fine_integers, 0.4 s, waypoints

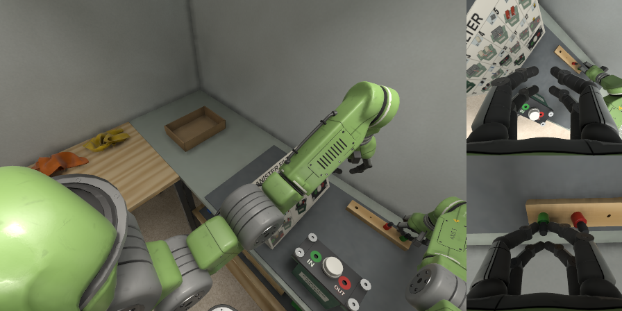R 681 -413 869, 26 -9 -96, 34 94 0, 10, tips 18 -14 146, 18 12 146, -18 6 146, -18 -6 146. L 597 -80 1172, 30 -16 -94, 26 -93 24, 18, tips 19 17 147, 18 -17 147, -18 -17 147, -18 17 146. Base. Camera 105 34 1636, 60 31 -74, 46 -89 0
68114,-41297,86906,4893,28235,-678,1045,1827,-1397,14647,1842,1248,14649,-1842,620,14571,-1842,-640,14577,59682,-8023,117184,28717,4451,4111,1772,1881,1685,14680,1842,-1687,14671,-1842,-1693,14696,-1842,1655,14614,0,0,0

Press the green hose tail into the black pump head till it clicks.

68192,-41241,88336,4892,28235,-679,0,1827,-785,14338,1842,345,14246,-1842,19,14271,-1842,80,14247,59683,-8030,117186,28723,4451,4111,1827,1882,1706,14688,1842,-1721,14682,-1842,-1716,14705,-1842,1577,14607,0,-4,-2
